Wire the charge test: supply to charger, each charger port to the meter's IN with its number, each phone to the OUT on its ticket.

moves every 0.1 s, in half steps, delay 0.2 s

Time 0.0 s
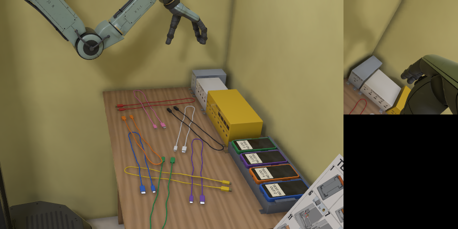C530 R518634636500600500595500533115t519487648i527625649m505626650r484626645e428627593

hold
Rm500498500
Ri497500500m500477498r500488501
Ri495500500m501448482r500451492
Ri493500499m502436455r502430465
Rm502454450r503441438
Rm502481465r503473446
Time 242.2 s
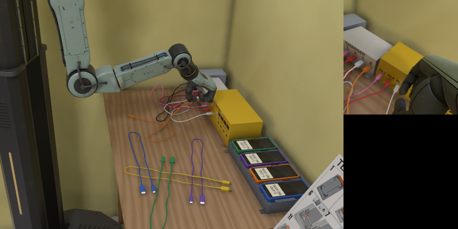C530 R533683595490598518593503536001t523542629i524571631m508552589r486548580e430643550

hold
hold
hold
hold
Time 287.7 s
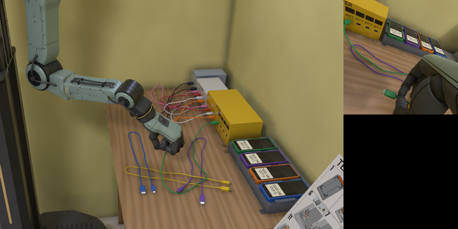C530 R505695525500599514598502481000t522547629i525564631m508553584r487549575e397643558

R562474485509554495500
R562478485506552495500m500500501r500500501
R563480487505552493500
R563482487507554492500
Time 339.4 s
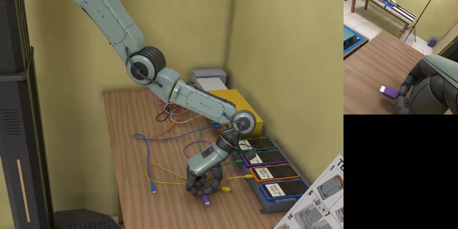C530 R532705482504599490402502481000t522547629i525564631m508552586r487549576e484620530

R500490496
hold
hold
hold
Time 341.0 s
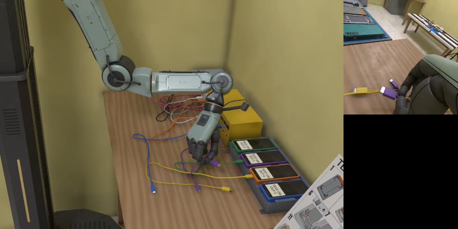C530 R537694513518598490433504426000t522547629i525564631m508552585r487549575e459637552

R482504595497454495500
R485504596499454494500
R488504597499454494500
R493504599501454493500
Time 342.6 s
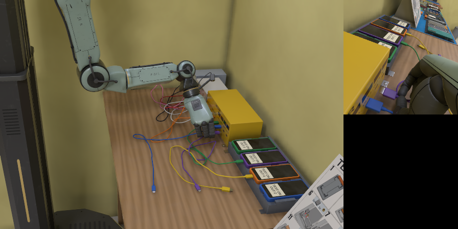C530 R545703566531595510517505402000t522547629i525564631m508552585r487549575e437643560

R505488502508500503500
R506492499505500502500
R504498500503500501500m500500499
R505500502
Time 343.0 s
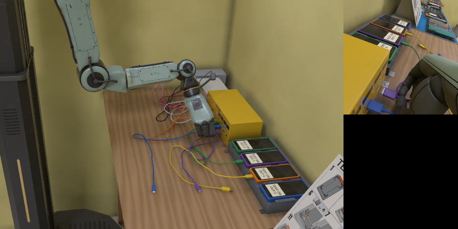C530 R545702566530594513517508402000t522547629i525564631m508552584r487549575e437643560

R505500502
R507500501
R507500501
R505500502
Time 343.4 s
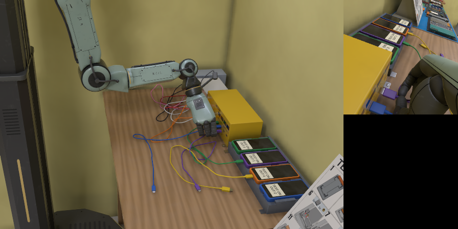C530 R546702566530594514517510402000t522547629i525564631m508553583r487549574e439642560

hold
hold
R503500501511500503500
R504500500522500507500m500500501
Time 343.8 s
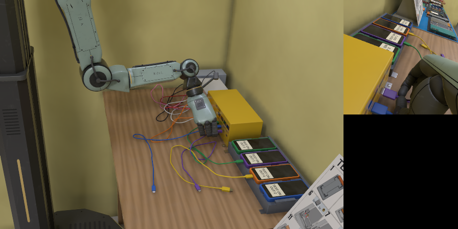C530 R547702567530594514517510402000t522547629i525564631m508553583r487549574e439642560

R506498499527500508500r500500501
R506496499527500508500
R506496499527500508500m500500501
R509496500524500508500
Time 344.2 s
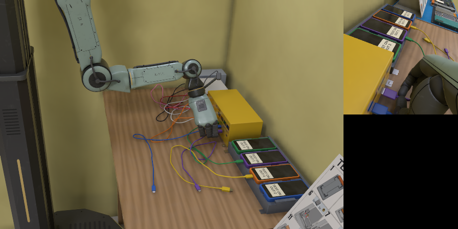C530 R547702567526593527516523404000t522547629i525564631m508552584r487549575e440642559

R514496501514500506500
R518496504505500502500
R522496507
R524496508
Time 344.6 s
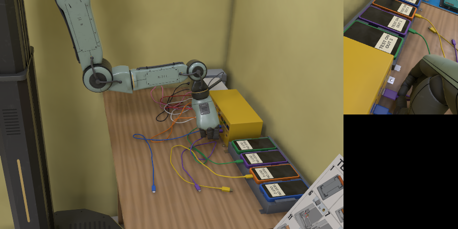C530 R548701567521589541514539409000t521547629i525565631m508552585r487549575e443642558

hold
hold
R508498503t501505498i501494497
R500500500
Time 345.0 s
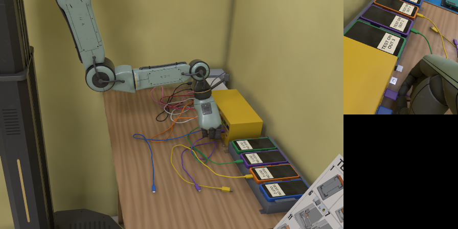C530 R549701568521588542513540409000t521547629i525565631m508552585r487549575e444641558

R498500501t502506497i502493496m500500499r500500499
hold
Rt502507496i502492495m500500498r500501499
Rt501508496i501491495r500501499
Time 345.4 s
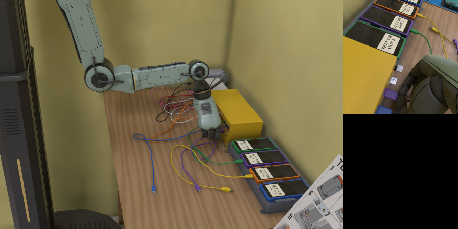C530 R549701568522588542514540409000t522547629i525565631m508552585r487549575e443642558

hold
Rt500505497i500495496m500500501r500500501
Rt501498499i500502498m500500505r500499504
Rt500493500i499507499m500500506r500499506
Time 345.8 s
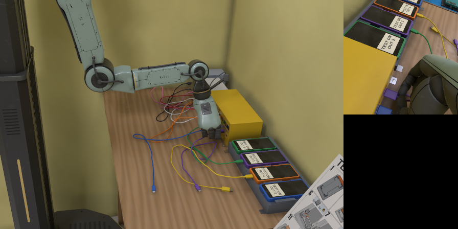C530 R549701568521588542514540409000t522547629i525565631m508552583r487550574e443642558

Rt500492500i499508500m500500505
hold
Rt500498500
hold
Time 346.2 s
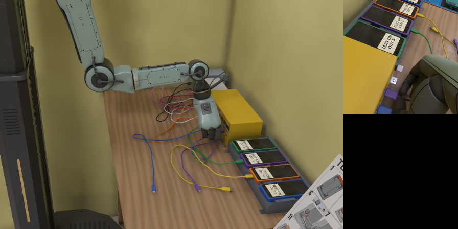C530 R549701568521588542514540409002t522541628i524572630m508552589r487549580e443642558

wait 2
R499498498
R495484491501502497500
R489470483501504493500
R477462469499510489500
R469460458499518489500
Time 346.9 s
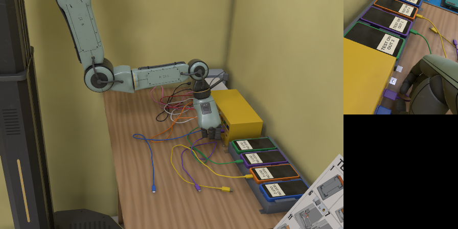C530 R549699567523588542514540409004t522540628i524573631m508552589r487549580e442642558

R472478451495526496500
R482498448490532503500
R489506454489530506500
R491504462492526506500t500502500i500498500
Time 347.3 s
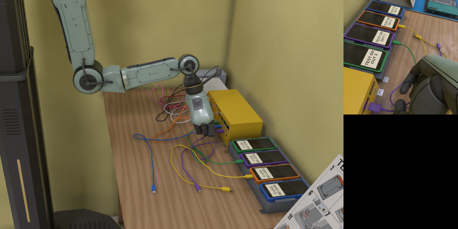C530 R543692558533587537504538407004t522540628i524573631m508552589r487549580e434643556

R492502472494520505500i500498499
R494502480495512503500t501505498i501496498m500500498r500500497
R496502488496506502500t500501500i500499500m499500500r500499500
Rt500502499i500497499m500500499r500500499
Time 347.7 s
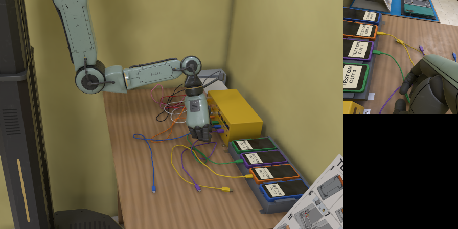C530 R541693549536590524483531407001t522542628i524572630m508552589r487549580e437643556

Rt500498501i500501501m500500501r500500502
R501500502r500500501
Rr500500501
hold
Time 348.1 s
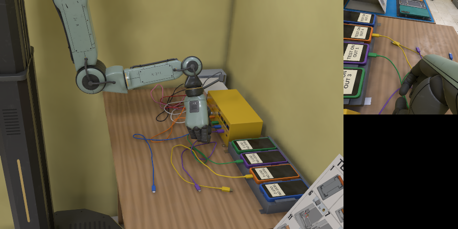C530 R541693548536591522481530407000t522543628i524570630m508552589r487548579e437643556

R500496500
R500482500e500482500
R500466500e500464500
R500454500e500456500
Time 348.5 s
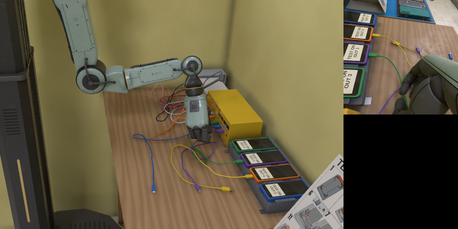C530 R541692548536591522482530407001t522542628i524571630m508552589r487548580e437641556

R500450500e500458500
R500452500e500460500
R500464500e500460500
R500480500e498466501
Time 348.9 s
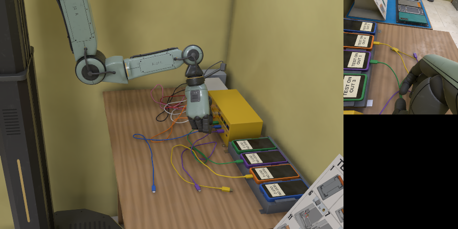C530 R541682548536591522482530407001t522542628i524571630m508552589r487548580e437634556

hold
hold
hold
hold
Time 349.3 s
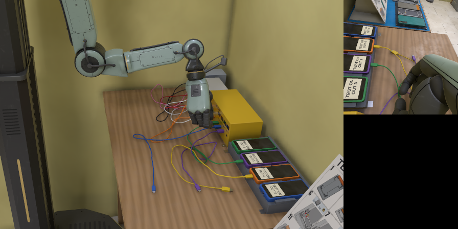C530 R541678548536591522482530407001t522542628i524571630m508552589r487548580e437627556

hold
R496504488499508503500
R493510474496516505500
R490516460495526507500
R486520448493534508500
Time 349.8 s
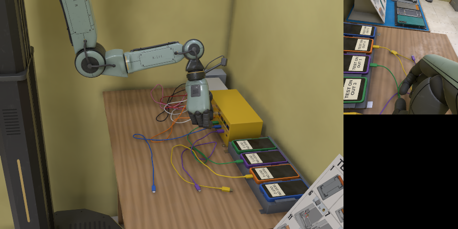C530 R540679546535591520477530407001t522542628i524571630m508552589r487548580e438627556

R483526437491542514500
R481528429491548516500
R481528426493550517500
R481530426495550516500
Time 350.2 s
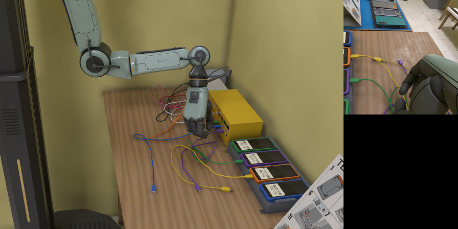C530 R537684533531595506450522416001t522542628i524571630m508552589r487548580e446626555

R484528427496550518500
R483528430498548517500
R484526436499542516500
R485526447500536513500
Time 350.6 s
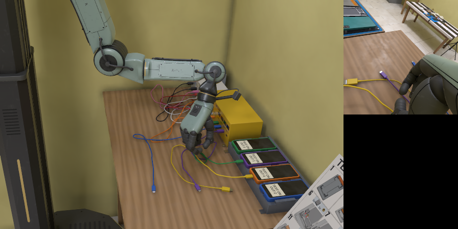C530 R532691518520598494423512437001t522542628i524571630m508552589r487548580e457623552

R490528460501528511500
R494532471501520506500
R496530484500510504500
R496524493499504503500
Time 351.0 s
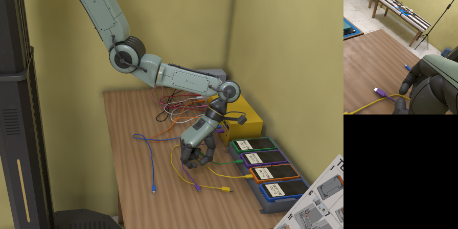C530 R529697506508599491408504462001t522542628i524571630m508552589r487548580e470617545

R499512498
hold
hold
R497512495
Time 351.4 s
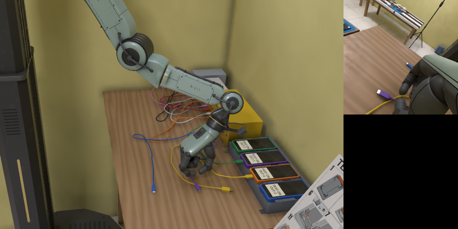C530 R528702503505599490406502467001t522542628i524571630m508552589r487548580e475614542

R496524488500498500500
R496528488500496500500
R498526492
R498522496
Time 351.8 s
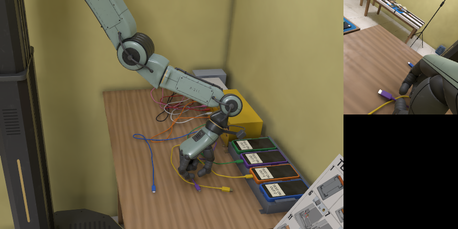C530 R527706502505599490406502466001t522542628i524571630m508552589r487548580e476613541

R499516498
hold
hold
Rt500502500i500499500
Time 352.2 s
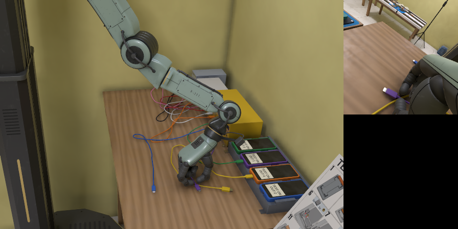C530 R527710501506599490406502465001t522542628i524571630m508552589r487548580e479611540

Rt500505500i500495500
hold
Rt500504500i501495500
Rt500503500i501495500
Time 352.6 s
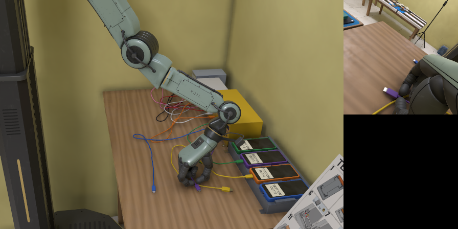C530 R527710501506599490406502465000t522545628i524568631m508552589r487548580e479611540

Rt500503500
Rt500502498i500497498
R500502500t500504498i500496498m500500499r500500498
R500500500m500500498r500500497
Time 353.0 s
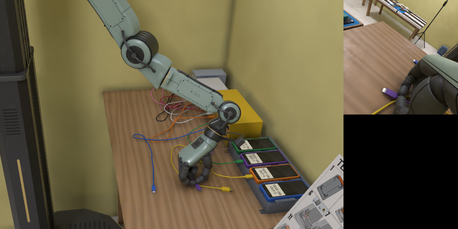C530 R527710501506599490406502465000t522547629i525565631m508552589r487548580e479611540

R500490500t501505498i501495498m500500497
R500480500m500500497r500501497
R500468500t501506497i501494497m500500497
R498462501
